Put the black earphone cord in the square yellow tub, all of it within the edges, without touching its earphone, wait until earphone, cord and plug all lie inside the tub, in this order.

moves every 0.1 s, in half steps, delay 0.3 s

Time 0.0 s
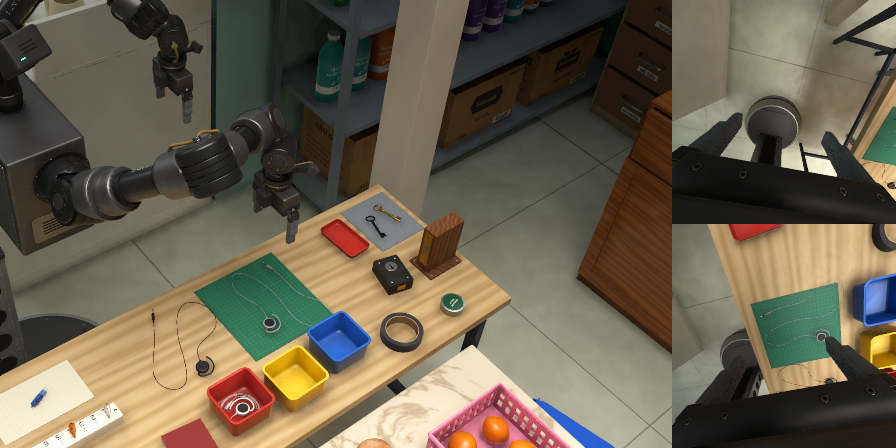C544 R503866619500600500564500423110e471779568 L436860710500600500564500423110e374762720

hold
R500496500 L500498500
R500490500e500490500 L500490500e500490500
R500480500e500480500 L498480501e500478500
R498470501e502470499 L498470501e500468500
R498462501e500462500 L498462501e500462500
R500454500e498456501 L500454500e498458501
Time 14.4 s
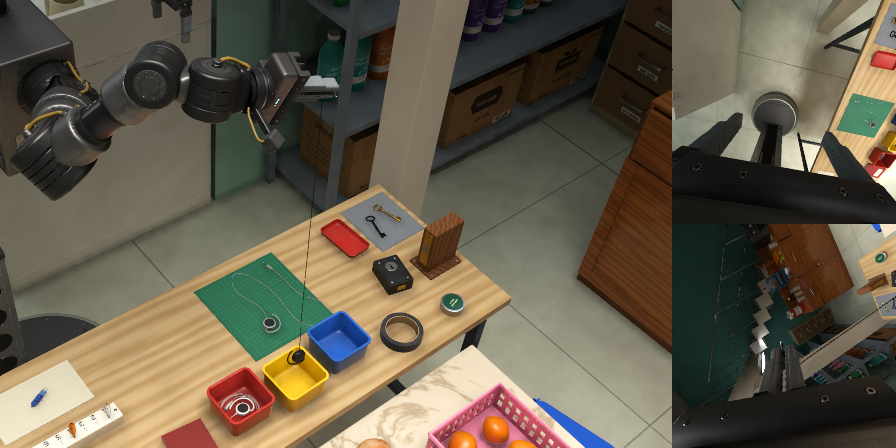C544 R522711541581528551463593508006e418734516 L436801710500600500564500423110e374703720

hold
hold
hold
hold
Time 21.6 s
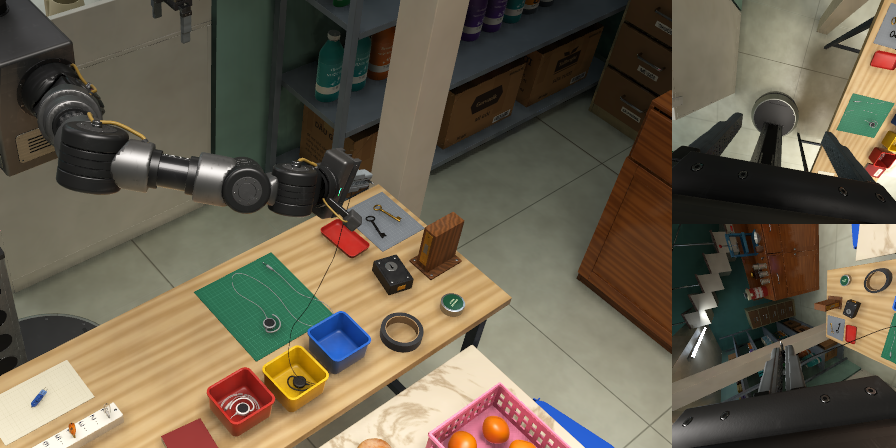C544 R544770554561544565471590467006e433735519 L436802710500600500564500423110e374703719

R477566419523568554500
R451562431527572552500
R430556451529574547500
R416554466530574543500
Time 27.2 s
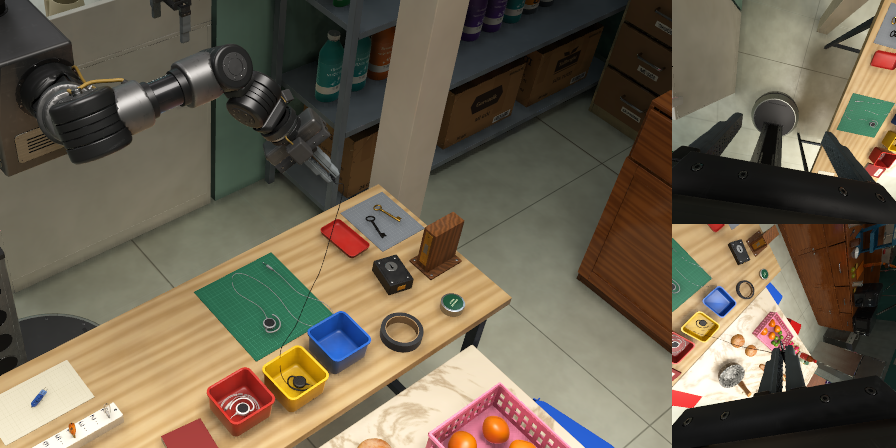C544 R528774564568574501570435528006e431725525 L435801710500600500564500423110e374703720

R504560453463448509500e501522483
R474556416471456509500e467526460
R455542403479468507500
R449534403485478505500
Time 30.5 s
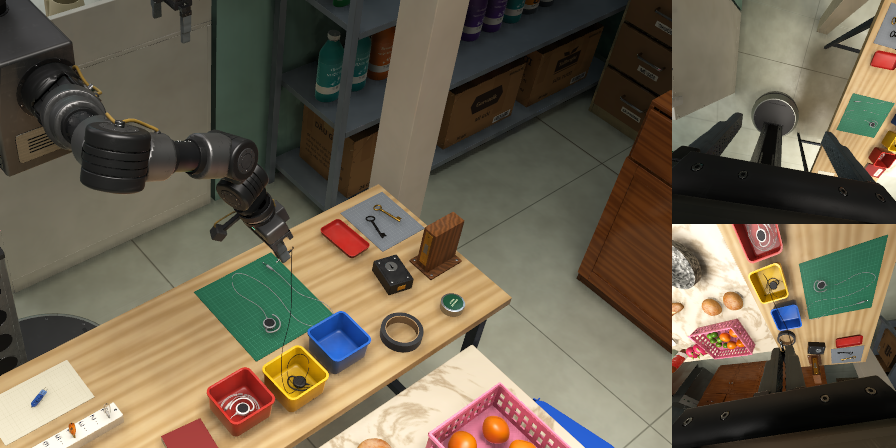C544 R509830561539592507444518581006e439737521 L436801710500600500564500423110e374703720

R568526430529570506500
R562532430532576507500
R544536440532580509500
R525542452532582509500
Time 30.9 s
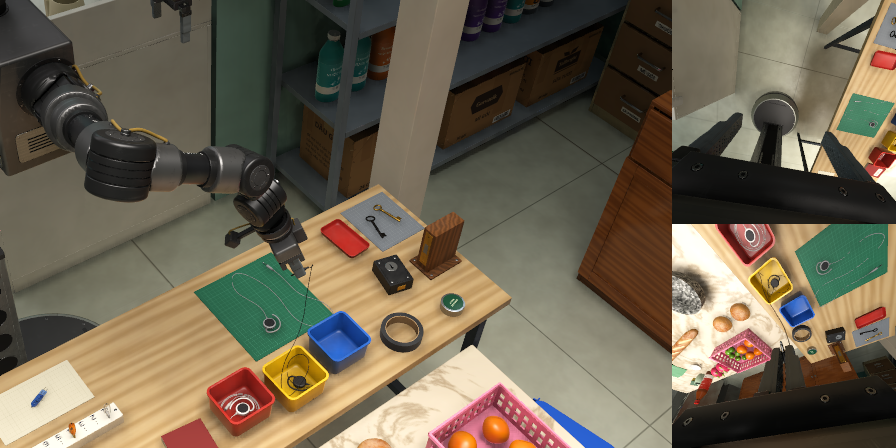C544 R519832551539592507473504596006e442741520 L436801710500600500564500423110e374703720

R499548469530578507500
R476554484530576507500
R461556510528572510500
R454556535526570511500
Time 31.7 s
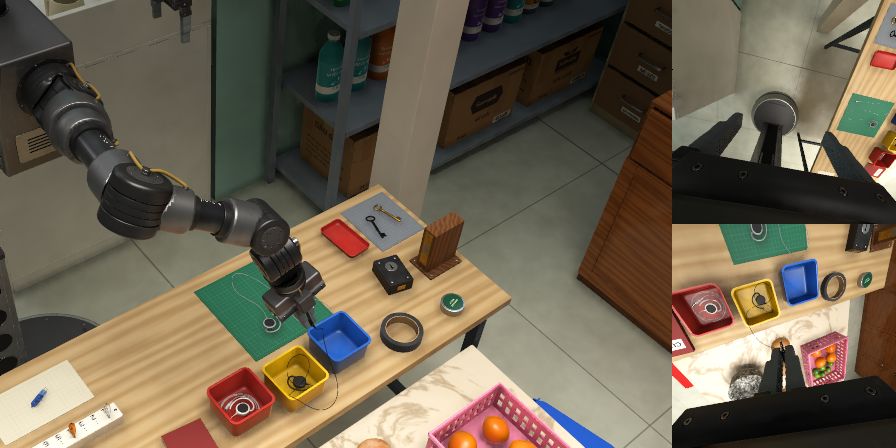C544 R522852539534594508576467556006e447756517 L436801710500600500564500423110e374703720

R530540549528578510500
R549542510528582510500
R557544482526582511500
R554546473526580511500
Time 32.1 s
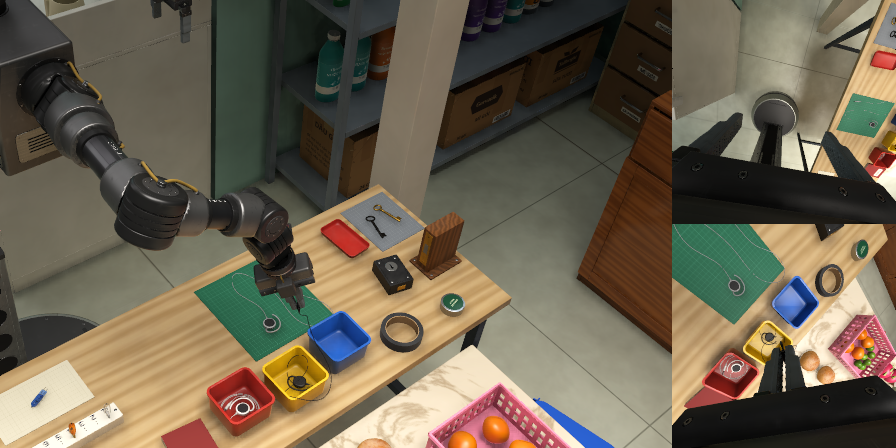C544 R519861559532594508595468504006e454765520 L436801710500600500564500423110e374703720

R541552489522572510500
R525558513518562509500
R502562533513550508500
R481564533513546507500
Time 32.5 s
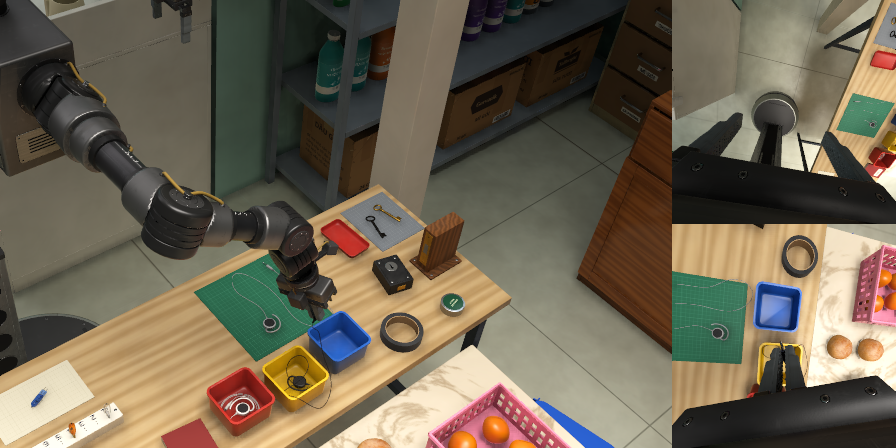C544 R530871557529595509580481443006e462774525 L436801710500600500564500423110e374703720

R466562498515556508500
R458558454518570509500
R462554424519574509500
R469556415518570509500
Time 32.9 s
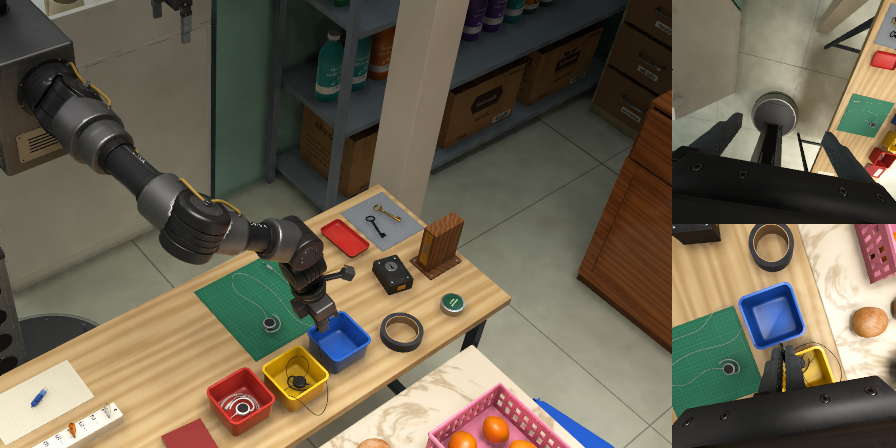C544 R532885562526596509550494414006e469783531 L436802710500600500564500423110e374703720

R482558436513556508500
R492556469508538506500
R499544490503524503500
R499528498501514502500
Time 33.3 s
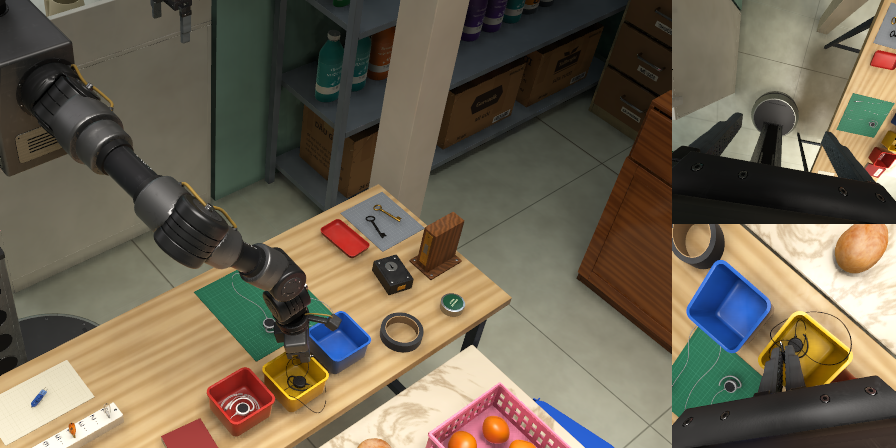C544 R524898548523597508499509400006e467784529 L436801710500600500564500423110e374703720

R498512501
hold
R500498500500500500500
hold
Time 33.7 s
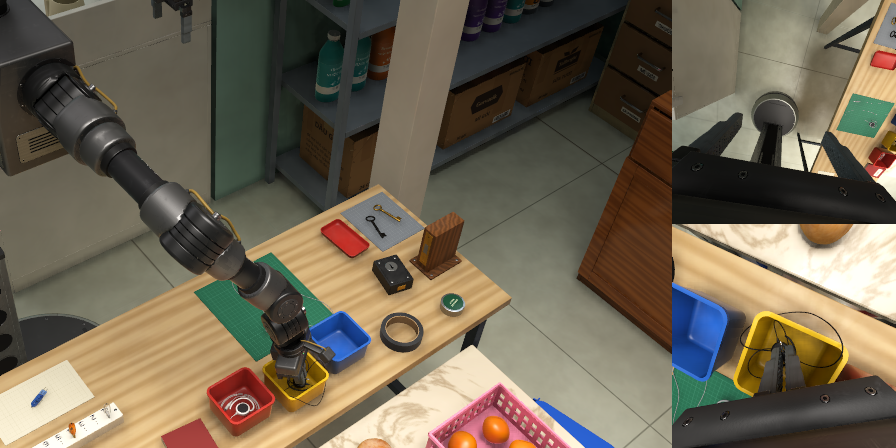C544 R523908544522597508478512403006e469790532 L436802710500600500564500423110e374703720

R501496502
R502478506502502499500
R503456510
R504432520501494496500
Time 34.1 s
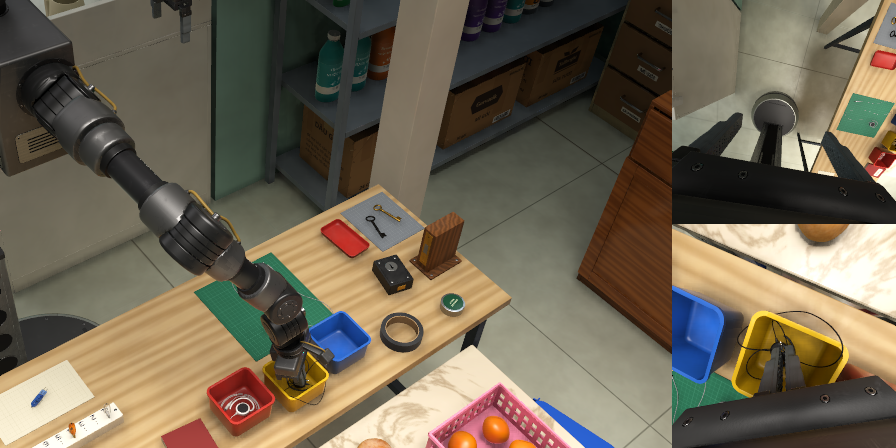C544 R523908544522597507477512403006e469791532 L436801710500600500564500423110e374703720

R506414534498482494500
R510408545491458492500
R512410553484436490500
R509416556479422488500
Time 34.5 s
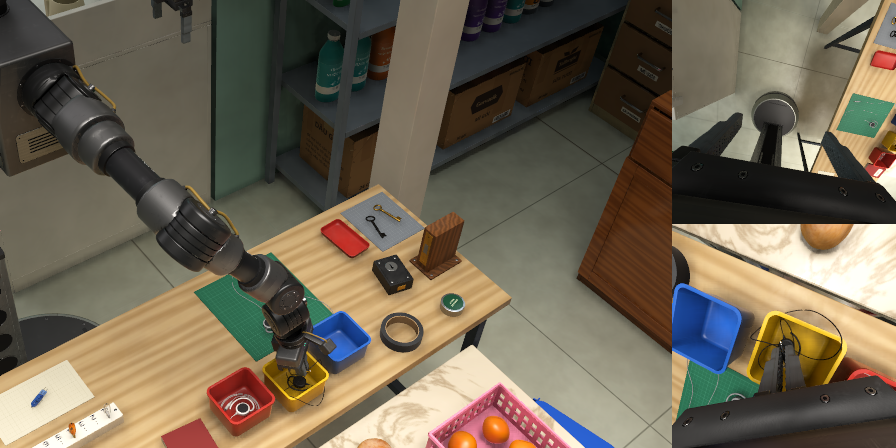C544 R524899547523597508478514403006e467785530 L436801710500600500564500423110e374703720

R504422553475416487500e488482487
R498422547473412487500
R490424541473414487500
R481420533473414487500
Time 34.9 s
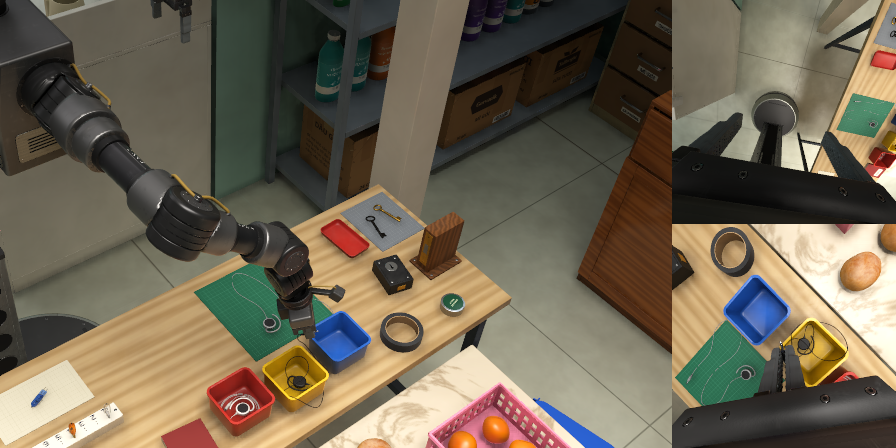C544 R526880557527596509521503402006e464776526 L436801710500600500564500423110e374703720

R477418526471416488500
R473420515471416488500
R473424506469414489500e469474480
R472434498469414489500
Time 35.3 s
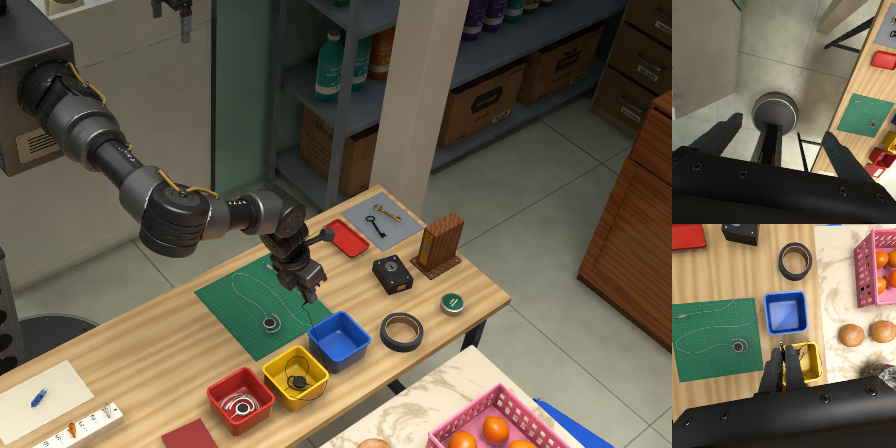C544 R524862566531595508576481438006e460771523 L436801710500600500564500423110e374703719

R474448489467414489500
R475468481468414491500
R480486475468416493500
R482510470467414494500
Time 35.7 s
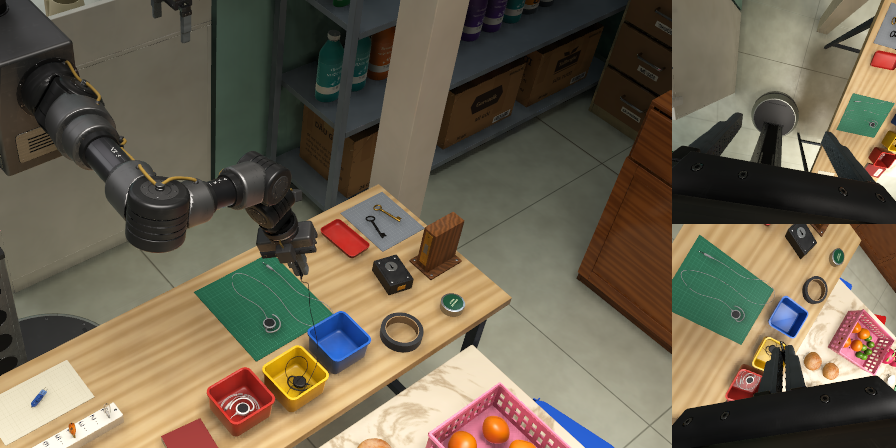C544 R518846568535593508594465501006e453764520 L436801710500600500564500423110e374703720

R484534463469418495500
R483550451474428496500
R476556438480442498500
R468554430485458500500
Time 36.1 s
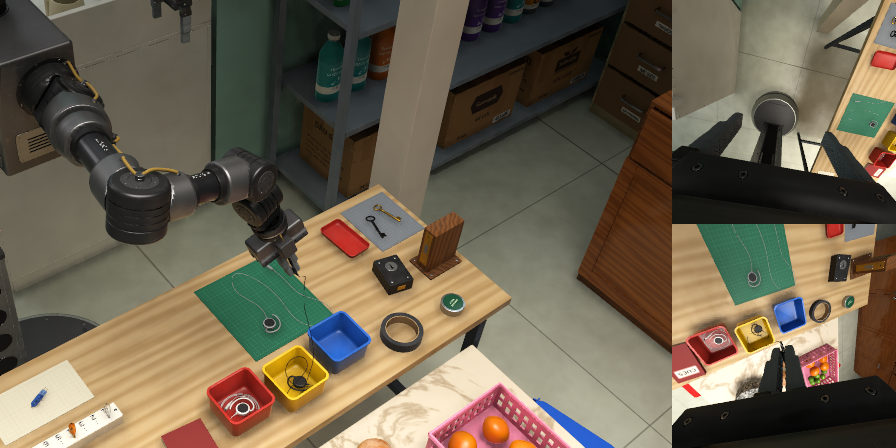C544 R513843563535593508569468565006e447758517 L436801710500600500564500423110e374703720

R464546432492472500500e469496487
R469532449496484499500
R480518469
R489508485
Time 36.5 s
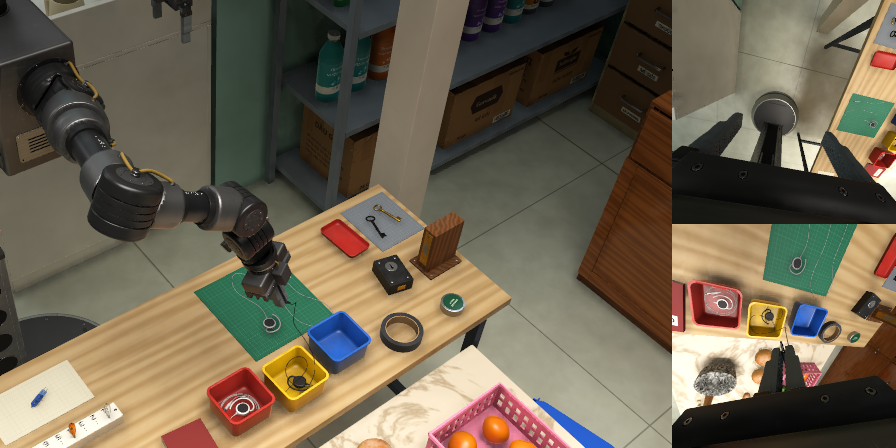C544 R508854550533594508533481592006e442755515 L436801710500600500564500423110e374703720

hold
hold
R500500500
hold
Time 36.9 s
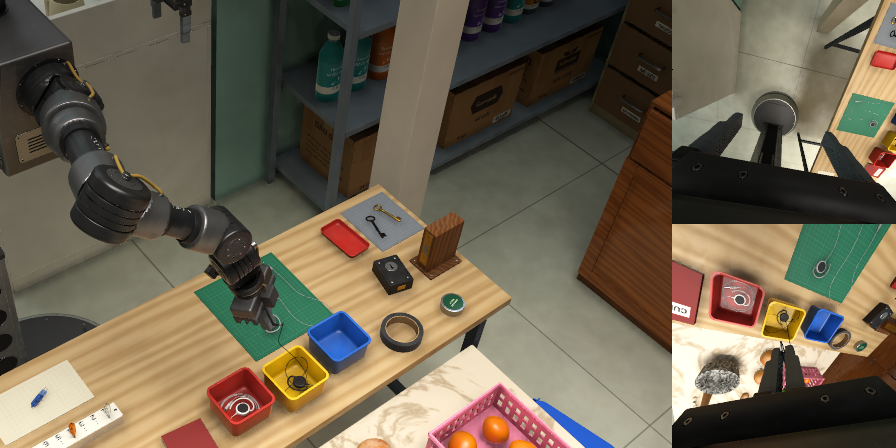C544 R504859542533594509526482595006e438755513 L436801710500600500564500423110e374703720

R499500498
R504506486496492501500
R511516467494484502500
R521532445490470501500
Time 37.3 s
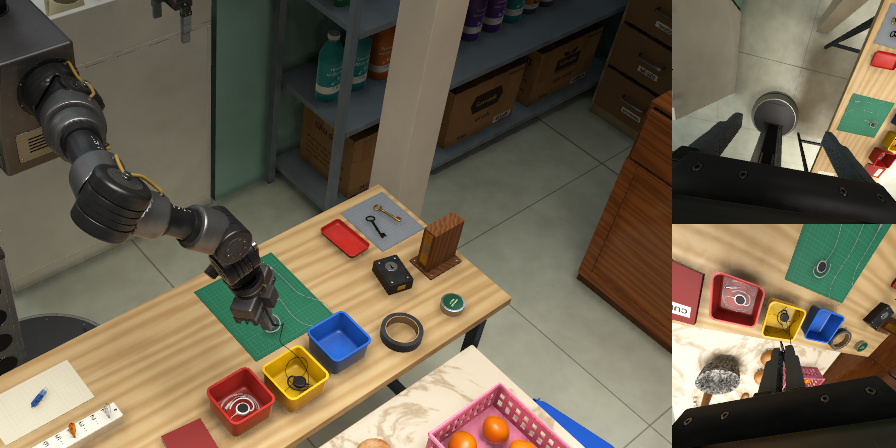C544 R504859542533594509526482595006e438755513 L436801710500600500564500423110e374703720

R531544432485454498500
R541552456480440498500
R551554497478434496500
R554554531478430496500
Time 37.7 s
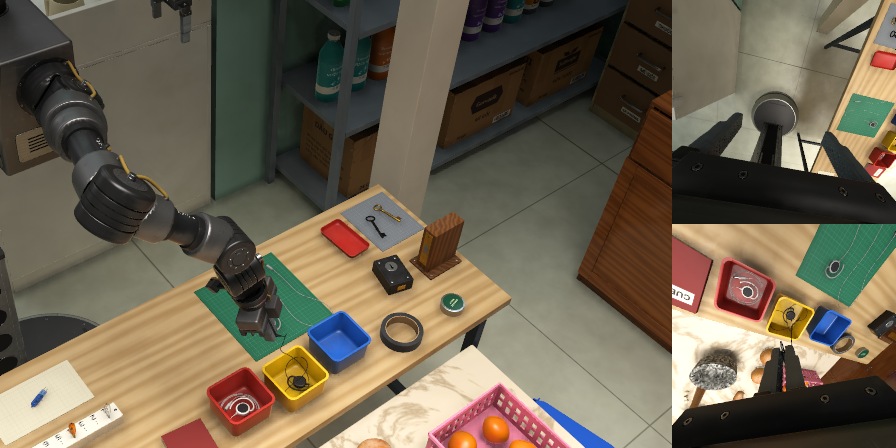C544 R506863535531595508514487598006e440756514 L436801710500600500564500423110e374703720

R550552552478428496500
R535552539478428496500
R520554517480428496500
R508554506480422496500
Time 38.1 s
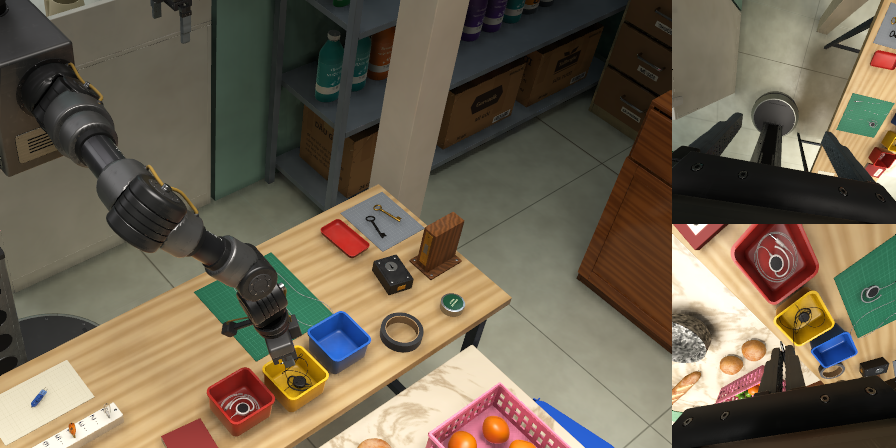C544 R517875532528596509465502594006e452764519 L436801710500600500564500423110e374703720

R499552504478420496500
R493544511478416496500
R491534519477414495500
R488534529480418496500
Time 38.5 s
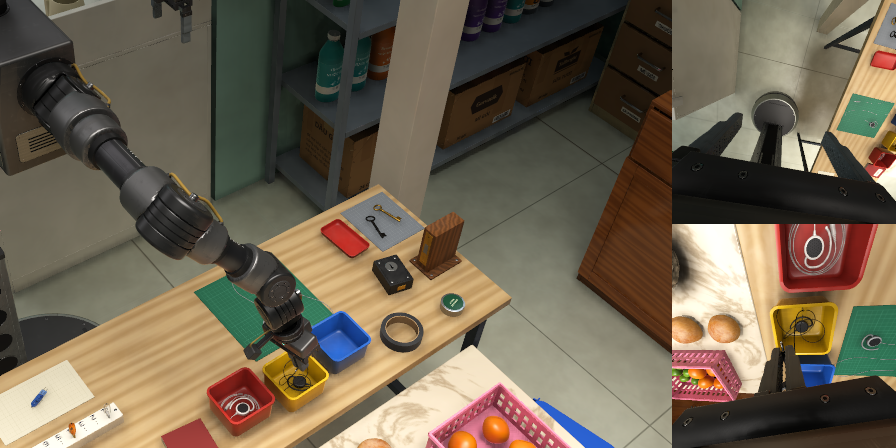C544 R522887537526596509421516560006e461774524 L436801710500600500564500423110e374703720

R486540536482428497500
R493546530487456500500
R498550520
R501542510499500503500
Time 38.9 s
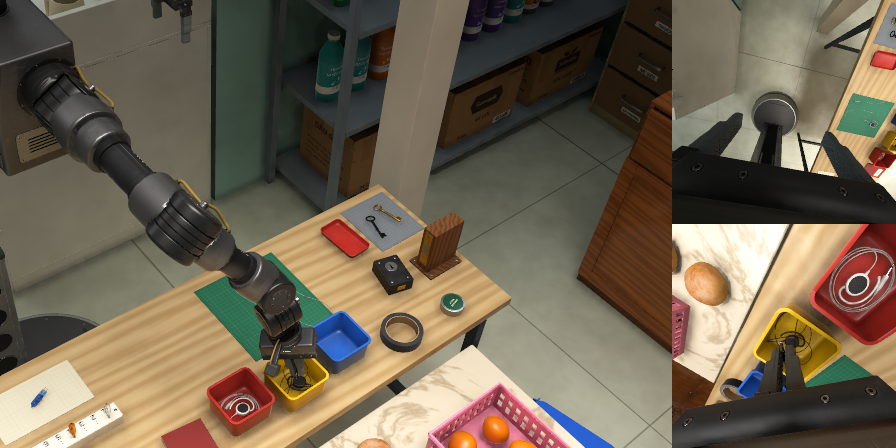C544 R520896541523597508403524499006e465780527 L436801710500600500564500423110e374703720

R501528504501504502500
R501514502501504502500
R498504501500502500500
R500498500
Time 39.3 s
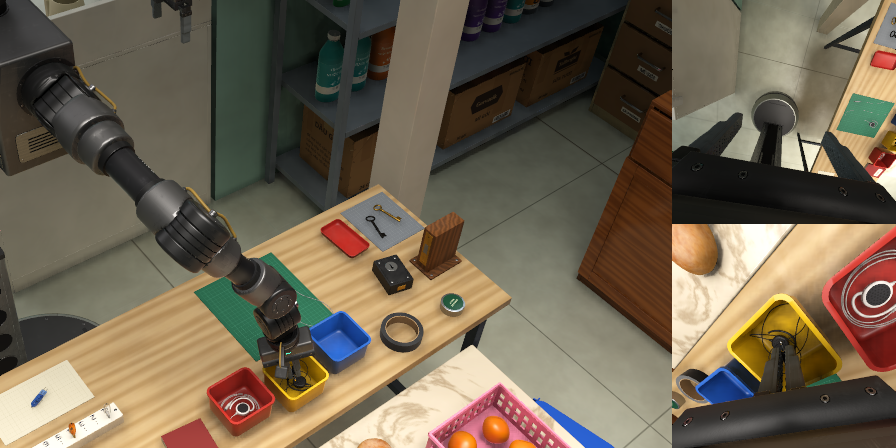C544 R519905546522597507405523479006e468788531 L436801710500600500564500423110e374703720

hold
R500498500500500500512
hold
hold
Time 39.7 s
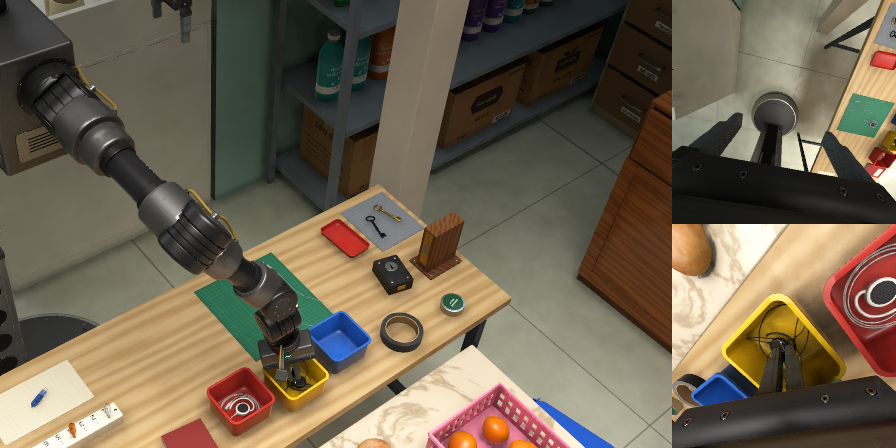C544 R519908546521598507404522481006e468790531 L436801710500600500564500423110e374703720

hold
hold
R498490501
R498478501
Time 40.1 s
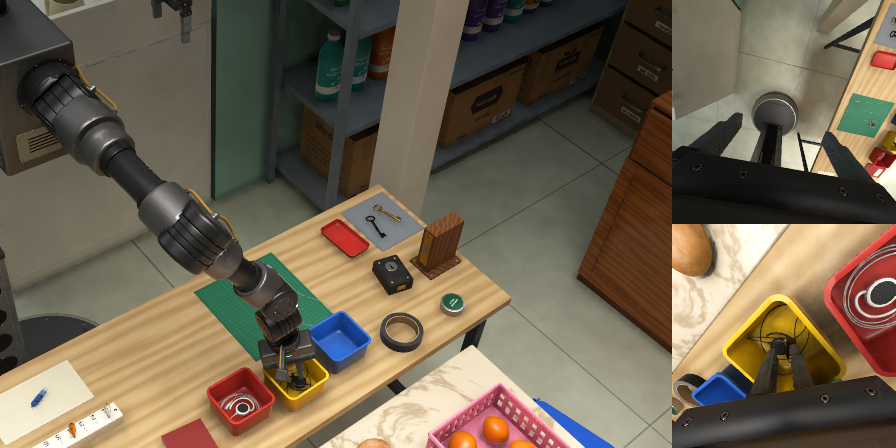C544 R519908546521598507404522481018e468789531 L436801710500600500564500423110e374703720

R496454499
R492428496
R488410495
R489402497e465438469
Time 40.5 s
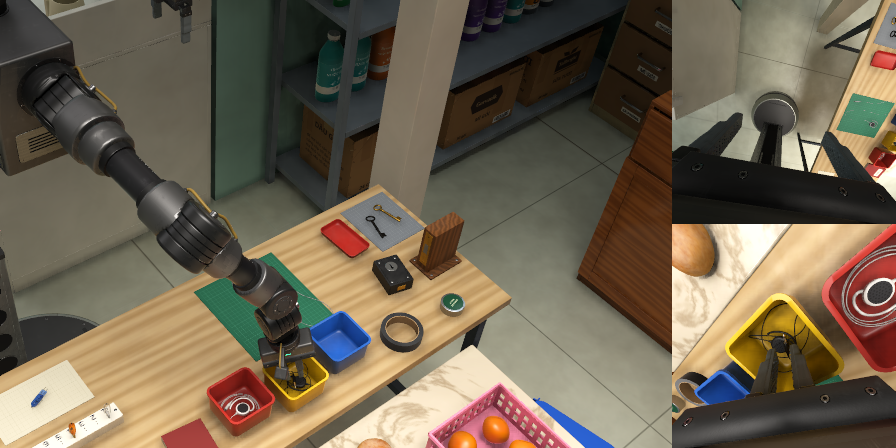C544 R519906546521598507404522481018e468788531 L436801710500600500564500423110e374703720

R489408497
R491426499
R495456497
hold
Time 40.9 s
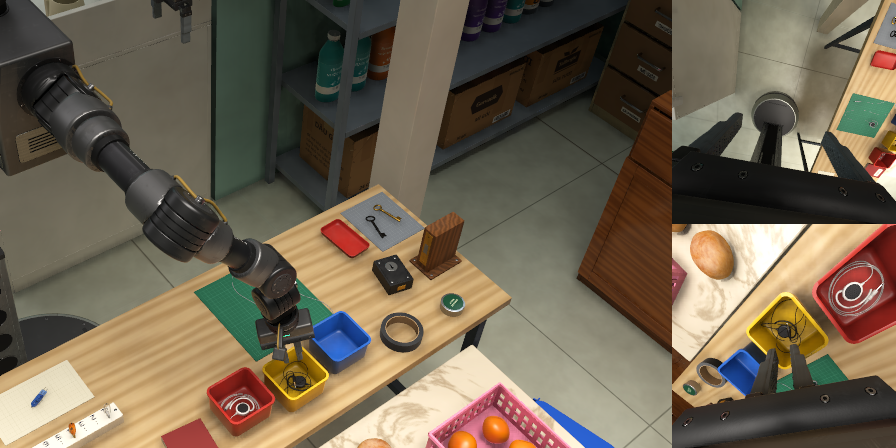C544 R517887545521597507404522481018e462774525 L436801710500600500564500423110e374703720

hold
hold
R500498500
hold
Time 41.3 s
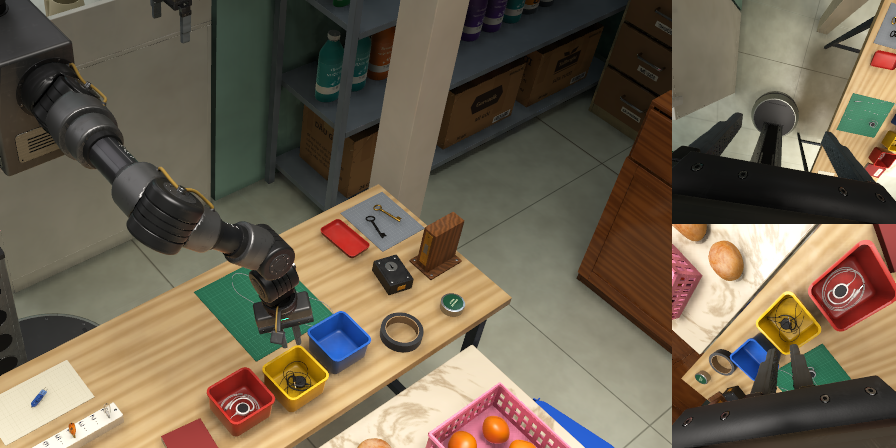C544 R516877545521597507404522481018e458768522 L436801710500600500564500423110e374703720

hold
hold
hold
hold
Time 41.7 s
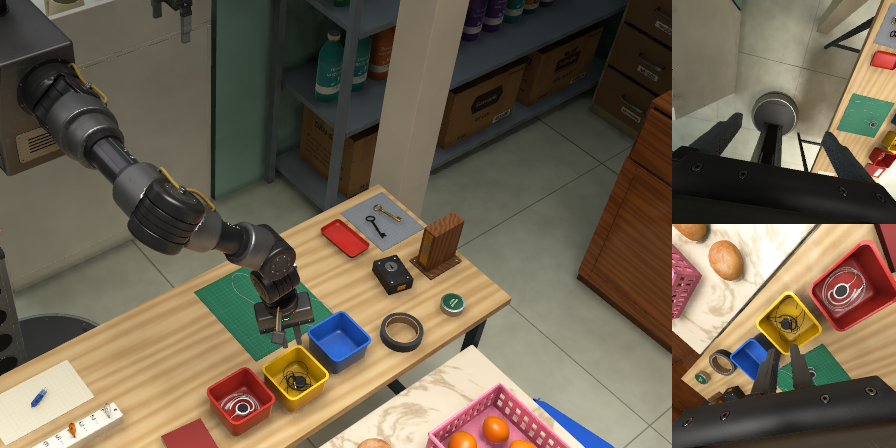C544 R516877545521598507404522481018e458768522 L436801710500600500564500423110e374703720

hold
hold
hold
hold
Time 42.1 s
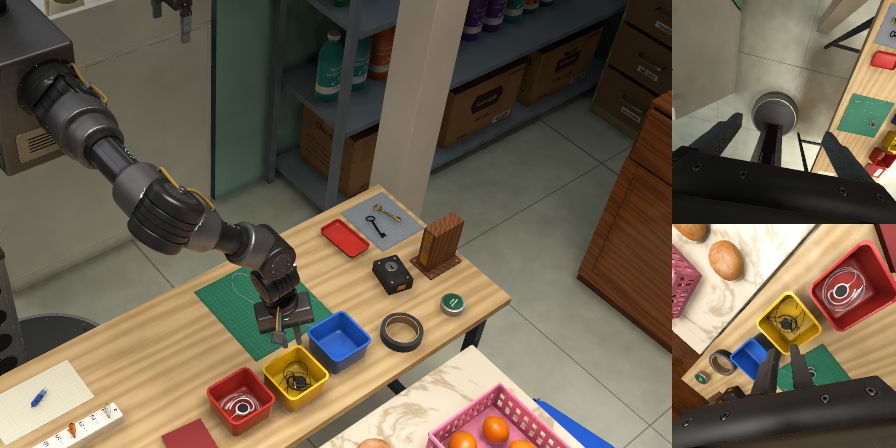C544 R516877545521598507404522481018e458768522 L436801710500600500564500423110e374703720

hold
hold
hold
hold
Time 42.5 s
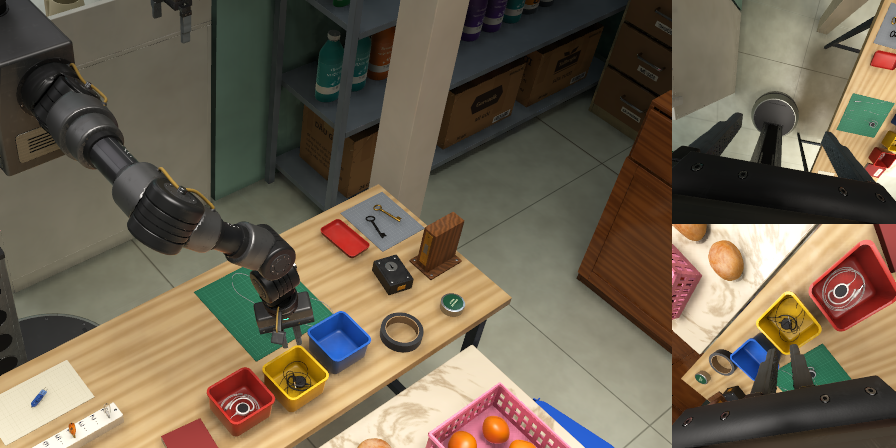C544 R516877545521598507404522481018e458768522 L436801710500600500564500423110e374703720

hold
hold
hold
hold
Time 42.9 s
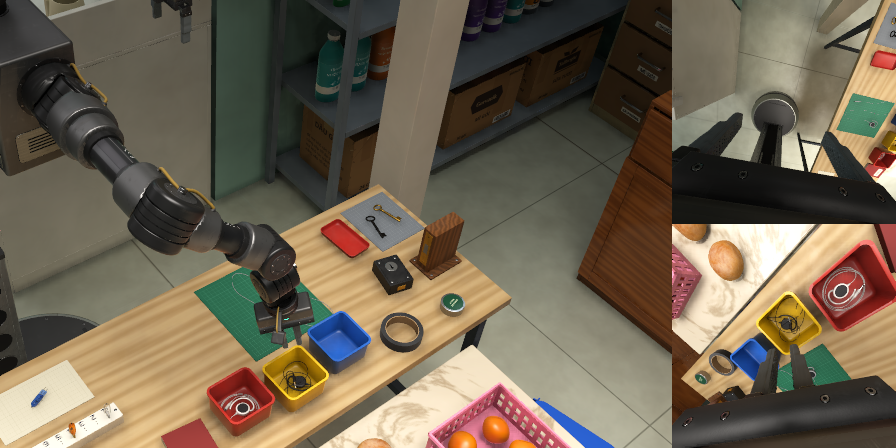C544 R516877545521598507404522481018e458768522 L436801710500600500564500423110e374703720

hold
hold
hold
hold
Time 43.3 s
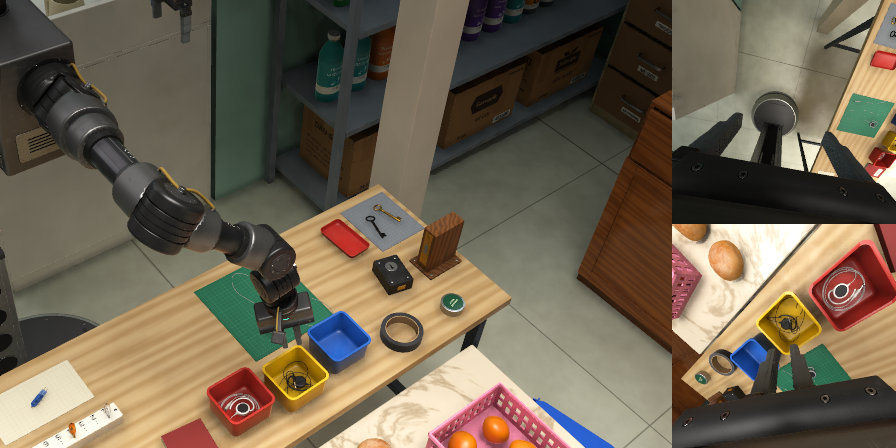C544 R516877545521598507404522481018e458768522 L436801710500600500564500423110e374703720

hold
hold
hold
hold
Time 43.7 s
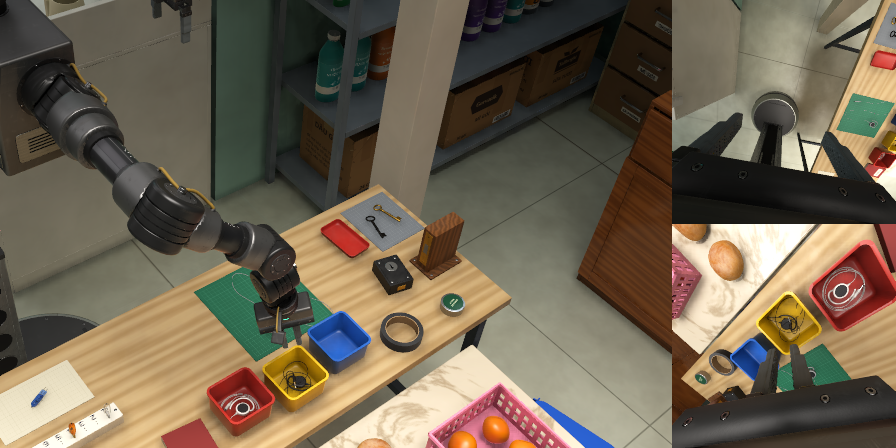C544 R516877545521598507404522481018e458768522 L436801710500600500564500423110e374703720

hold
hold
hold
hold
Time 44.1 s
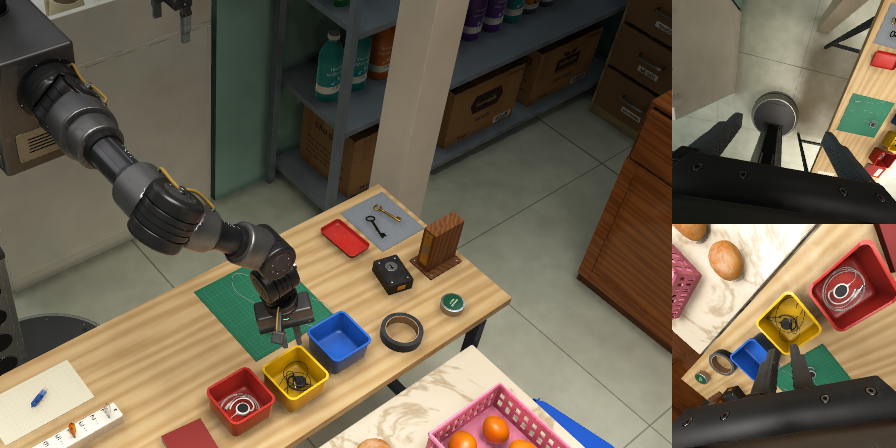C544 R516877545521598507404522481018e458768522 L436801710500600500564500423110e374703720

done
